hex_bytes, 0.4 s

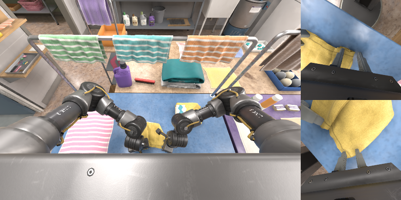R 87 750 142, -19 98 7, 35 0 94, 27. L -55 750 120, 9 100 2, -97 9 -24, 40. Base. Head 0 58. Camera 1626, 0 85 53, 100 0 0

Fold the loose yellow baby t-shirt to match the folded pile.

800800800807805800C9A8007FD80E80D7FB7FEA87800800800800800
